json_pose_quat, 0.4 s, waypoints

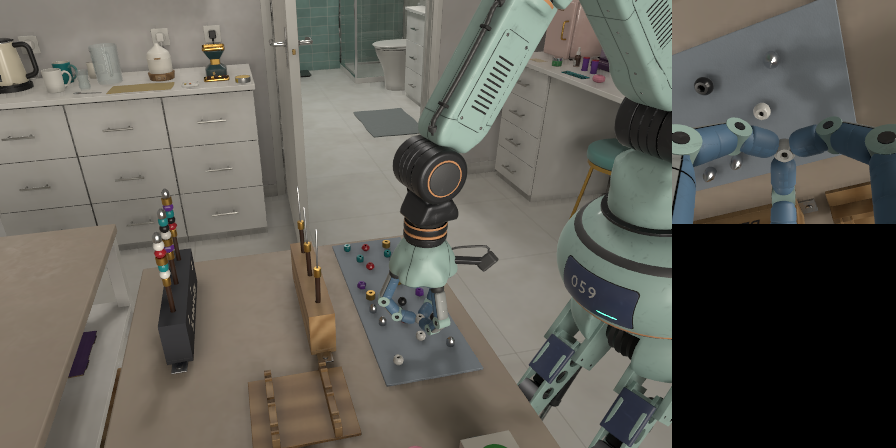R 422 -35 49, 0 0 -100, 91 42 1, 10, tips 0 -13 132, 12 6 132, -11 6 132. Base. Camera 816 456 562, -41 -78 -48, -88 48 -3
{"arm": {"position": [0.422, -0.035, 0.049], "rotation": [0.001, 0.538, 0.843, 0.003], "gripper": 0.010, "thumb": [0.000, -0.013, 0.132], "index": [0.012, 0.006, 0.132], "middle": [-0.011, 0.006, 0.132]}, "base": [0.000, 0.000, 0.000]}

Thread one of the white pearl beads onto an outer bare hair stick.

{"arm": {"position": [0.473, -0.075, 0.154], "rotation": [0.002, 0.446, 0.895, 0.000], "gripper": 0.000, "thumb": [0.000, -0.008, 0.129], "index": [0.004, 0.002, 0.127], "middle": [-0.005, 0.003, 0.127]}}
